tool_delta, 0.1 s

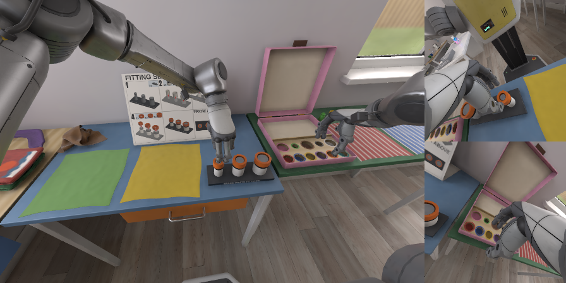R 360 332 360, 0 100 0, 3 0 100, 60, tips 12 13 134, 26 89 135, 7 89 136, -11 44 71. L 17 365 353, 0 100 0, -31 0 95, 43, tips 14 -21 134, 25 -80 136, 6 -81 135, -11 -44 69. Base. Head -8 42. Camera 1249, 0 67 74, 100 0 0

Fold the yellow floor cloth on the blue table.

R501500500500500500501t500500501i500500500m500500500r500499500 L502503498500500482501t500500500i500499500m500500500r500500502 B500500500 E501499
